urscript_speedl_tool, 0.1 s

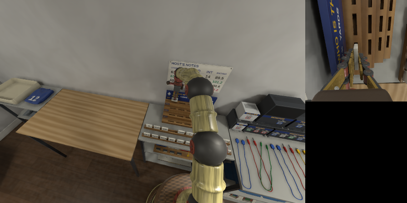R 207 789 755, 0 100 2, -23 2 -97, 9. Base. Camera 991, 0 74 67, 100 0 0

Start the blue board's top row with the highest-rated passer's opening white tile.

speedl(in_tool([-0.001, 0.002, 0.058, 0.00, 0.00, 0.00]), a=5)
rq_move(254)
set_base([0.000, 0.000, 0.00])
